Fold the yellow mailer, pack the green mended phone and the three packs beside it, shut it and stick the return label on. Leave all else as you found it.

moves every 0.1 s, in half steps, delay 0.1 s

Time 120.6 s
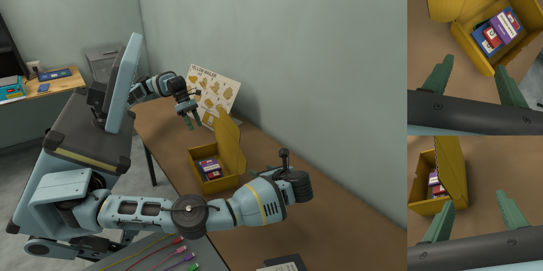C536 R543657412471550582594500533060e484639350 L482658488539579452445479419060e409639566

L534492544487544467500
L556496531487544468500
L567498522487542468500
L567500515486540471500
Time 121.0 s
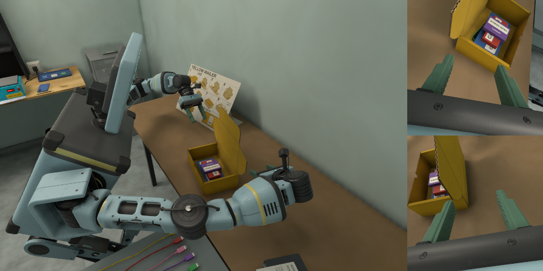C536 R543657412471550582594500533060e484639350 L488656498537562431418488444060e402645568

L552500511490530478500e549518482
L532500507495518485500
L514498502498508492500
L504500500
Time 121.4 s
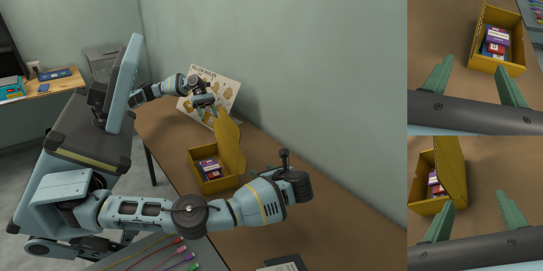C536 R543658412471550582594500533060e484639350 L499656501530551419407498464060e412649565

hold
hold
L512502468500500500480
L521502437
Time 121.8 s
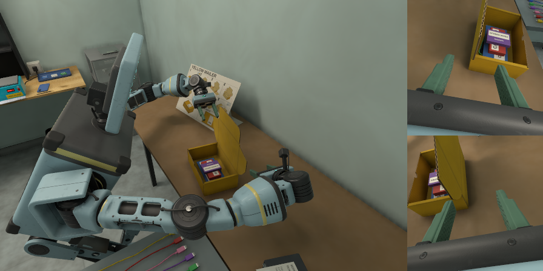C536 R543657412471550582594500533060e484639350 L501655500529550418406500466060e413650564

L526504424
L527504426
L525504426e544496475
R498500505 L523502432500500500460
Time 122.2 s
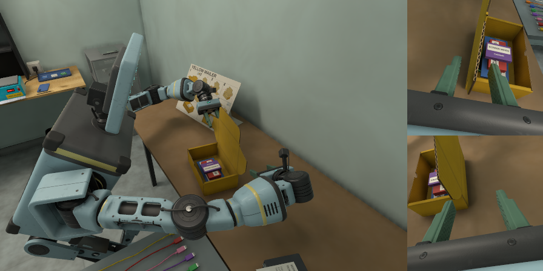C536 R543658412471550582594500533060e484639350 L506656484529550418406500467040e422651560

R491500528 L514500458
R485500549 L505502487
R486498537
R492498512
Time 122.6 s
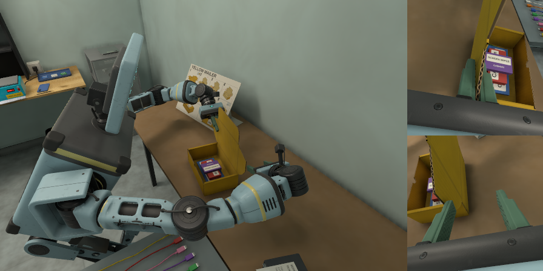C536 R541657419471550582594500533060e484640350 L509657476529550418406500467003e428651556

R485500496
R466500494
R455500499
R453500509
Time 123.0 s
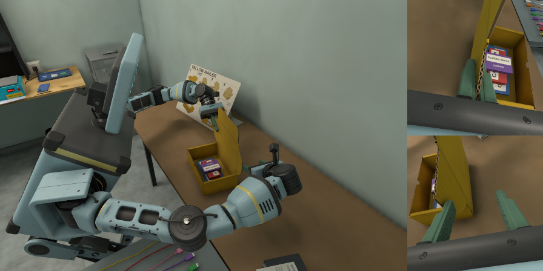C536 R536658418472550582595500533059e483642344 L509657476528550418405500467003e427651556

R455500521500498500500e488502466
R460500528
R468498535
R476500538
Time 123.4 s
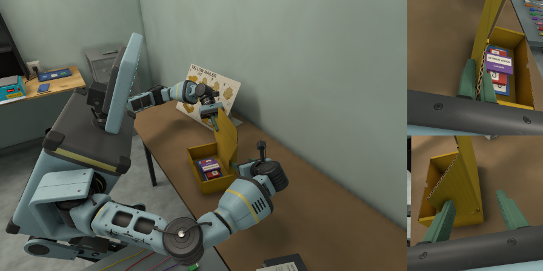C536 R527658422471550581594500534060e480643335 L509657477528550418405500467003e427651556

R482500537
R487500535
R489500534
R491500533500500500460
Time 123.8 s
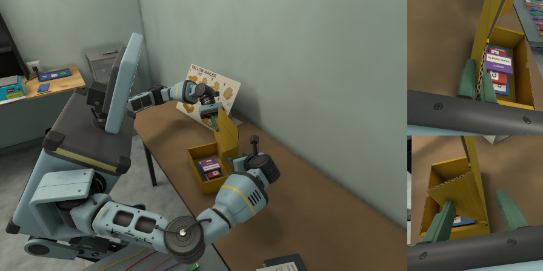C536 R523658430471550581594500534060e481644337 L509657477528550418406500467003e427650556

R501500526500494500460
R508500518500486500460e511492543
R509500509500490500461e507492530
Re502496510
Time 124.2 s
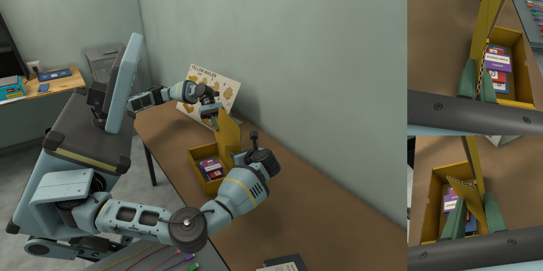C536 R523657435466550579592500540018e483643343 L509657477529550418406500466003e427650556

hold
hold
hold
L500500500500498500528
hold
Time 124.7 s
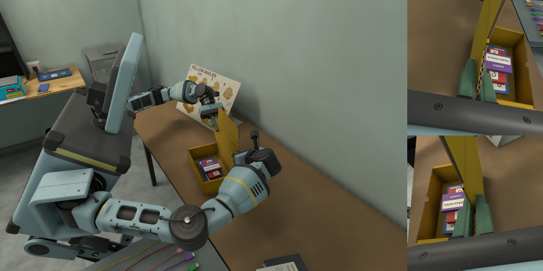C536 R523657435466550579592500540005e483643344 L509657477529550418406500467003e427650556

hold
hold
hold
hold
L494498520500500500510
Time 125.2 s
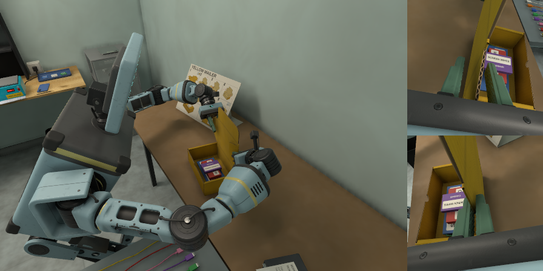C536 R523657435466550579592500540005e483643344 L509657477529550419406500466031e427650556

L481496558
L470496587500500500521
L466496597
L484498585e461494520
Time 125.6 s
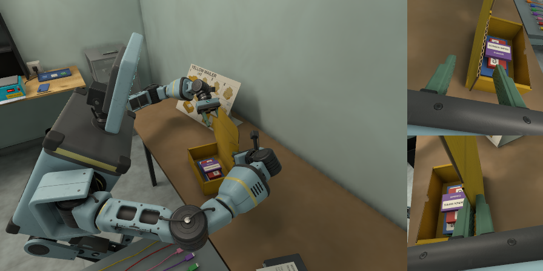C536 R523657435466550579592500540005e483643344 L504656490530550419406500466060e420651560

L515502561e496496502
L542504533e529498486
L551508509
L543506489
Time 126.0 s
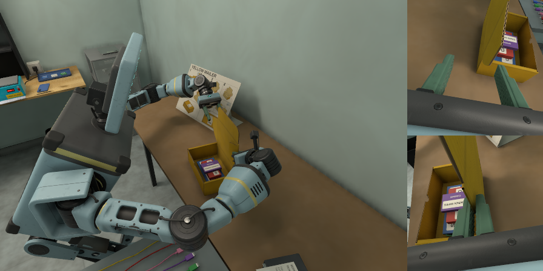C536 R523657435466550579592500540005e483643344 L508656502529550418406500466060e418650562

L527502468
L504500461
L478500466
L462500471
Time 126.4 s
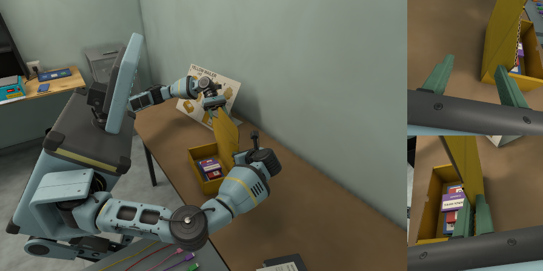C536 R523657435465550579592500540005e483643344 L512657495529550418406500466060e425651558

L462500467
L473500457e490492507
L483500449e502494499
L492498449e512502492
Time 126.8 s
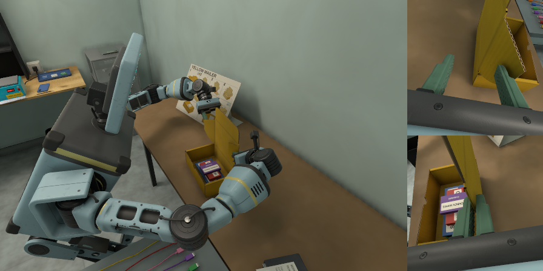C536 R523657435464550579591500541005e483643345 L505657488529550419406500466060e420651561

L500498453e517502490
L506498466e519500489
L509498476e515500491
R492502502505502491500 L500502485503500492500
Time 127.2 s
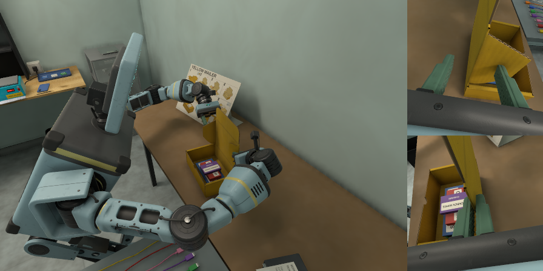C536 R523657435465550579591500540005e483643345 L505657479529550419406500466060e423651559

R481502498510502478500 L486504489507500477500
R474504492512500468500 L477506489511500466500
R472506491512500464500 L473506490512500464500
R472508493514500463500e477512442 L476510491512500464500e463498520
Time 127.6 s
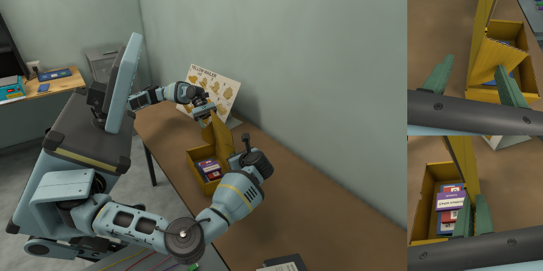C536 R519658433474550583590481539005e481645337 L502658477538549422407519467060e420651561

R472510493512500464500 L476512491512500464500
R474514492512500464500 L476512491512500464500
R474516492512500464500 L476516491513500465500
R477518493512498464500 L479518492514500465500
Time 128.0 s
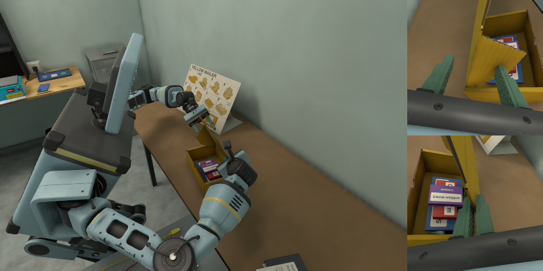C536 R514660432489547588581453535005e475648325 L496660475551544426417547470060e412652565

R479520492513498465500 L481518491514500463500
R479522492513500465500e472520464 L481522493512500464500
R481524493512500464500 L483522492512500464500
R485520496507500472500 L486516493510500473500
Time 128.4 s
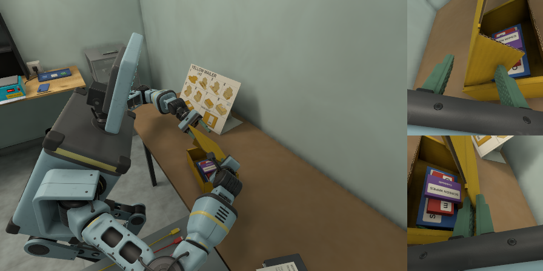C536 R509664430500539592565430529005e469653316 L492665474562536430433570476060e405653567

L494508496503500488500
hold
R500504500
hold
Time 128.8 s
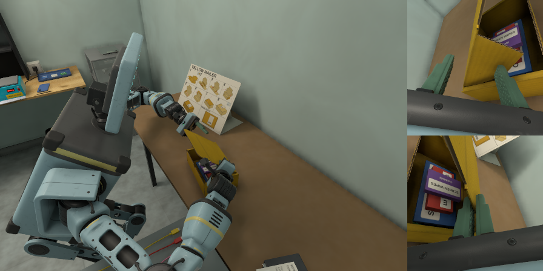C536 R508665429504536593558423528005e467656313 L491666473565532431440577478060e402655567

L495490509
L483472525503498501500
L477444531504494500500
L481420525505494502500
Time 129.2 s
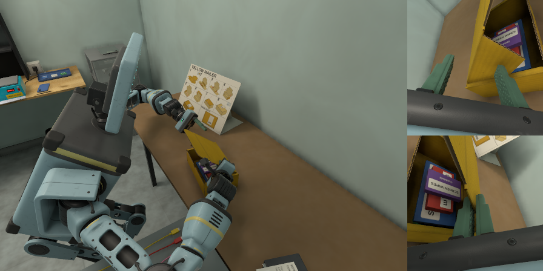C536 R508665429504536593558423528005e467656313 L488662477566533432440577479060e399653568

L486408504504494503500
L491412476504494503500e537470494
L492428444504494503500
L492446416505494502500
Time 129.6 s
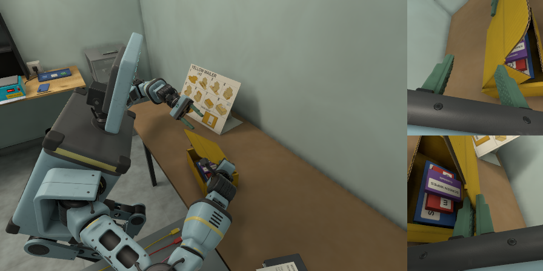C536 R508665429504537593558423528005e467656313 L485643475568536437439576478060e400645569

L495464399504494500500
L502478391504494500500
L514492392504494503500e623476418
L523502397504494503500
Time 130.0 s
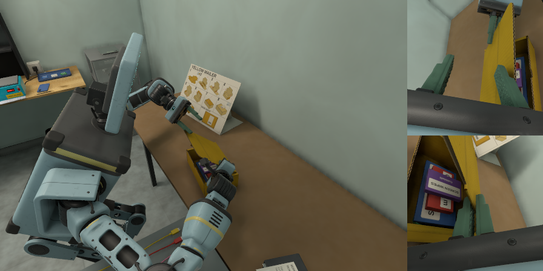C536 R508665429504537593558423528005e467656313 L485636453571539441439577478060e425642558

L523506412504494500500
L516506440
L503514463500498500500
R500504500500500500500 L489528481
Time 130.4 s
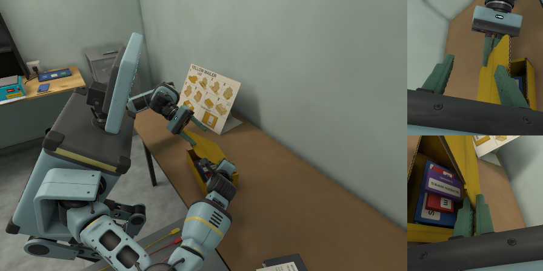C536 R508665429504537593558423528005e467655313 L489637436573541445440577478060e444639541

L482538491
L487544495
L497550499
L508552503
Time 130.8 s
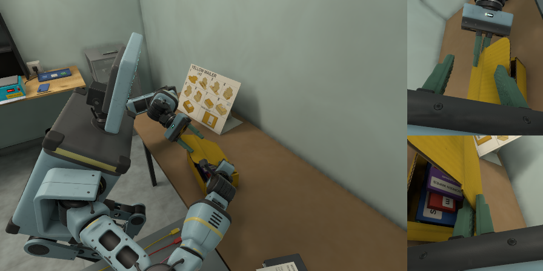C536 R507666429504537593557423529005e466656313 L486645434573540445440577477059e446643539

L517550508503500501500
L525542511e489522510
R498496501 L527534511e490516511
L525526511
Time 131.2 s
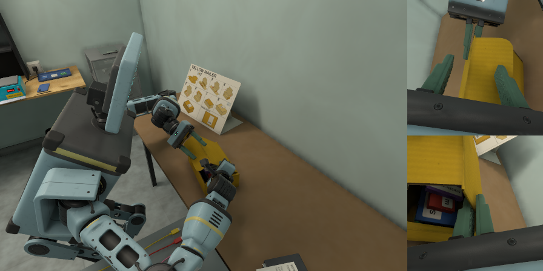C536 R508666429505537593558423528005e467656313 L489654435572541444439576478060e445649540

L525522511
L525520511
L518518509499498507500
L507512506492498521500
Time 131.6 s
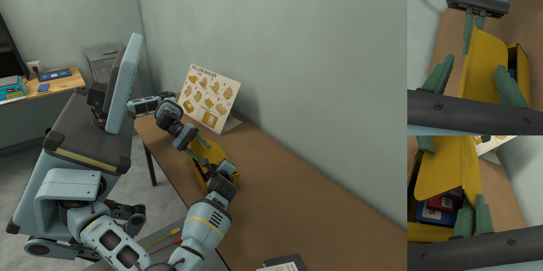C536 R508666429505537593558423528005e467656313 L493658436572542444439576478060e443652541

L501508502489498529500
L498506501489500534500
L496506500487500535500
L496506500487498535500
